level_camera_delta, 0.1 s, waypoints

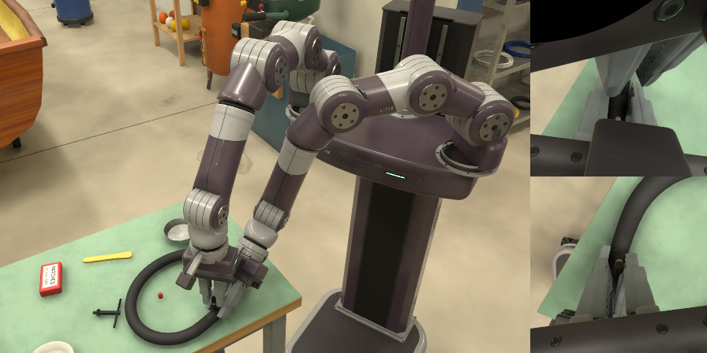R -102 771 667, 0 100 0, -98 0 21, 17. L -96 817 675, -49 64 -59, -77 -1 63, 23. Base. Camera 839, 0 58 81, 100 0 0

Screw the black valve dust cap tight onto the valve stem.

R500500500500432500500 L501499500500499500477 B500500500
